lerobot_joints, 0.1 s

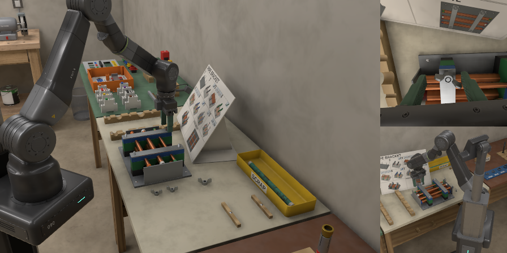R joints -76 43 84 0 53 26, 250 486 106, 0 1 -100, 76 -65 -1, 60. Torso joints 517. Base. Camera 851 -603 724, -37 81 -45, 91 42 2
{"j1.pos": -75.6, "j2.pos": 43.0, "j3.pos": 83.7, "j4.pos": 0.5, "j5.pos": 53.0, "j6.pos": 26.0, "grip.pos": 54, "t1.pos": 516.8, "forward.pos": 0.0, "left.pos": 0.0, "turn_left.pos": 0.0}

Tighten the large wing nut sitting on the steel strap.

{"j1.pos": -75.1, "j2.pos": 42.8, "j3.pos": 84.3, "j4.pos": -0.1, "j5.pos": 52.9, "j6.pos": 16.9, "grip.pos": 54, "t1.pos": 516.8, "forward.pos": -0.1, "left.pos": 0.0, "turn_left.pos": 0.0}
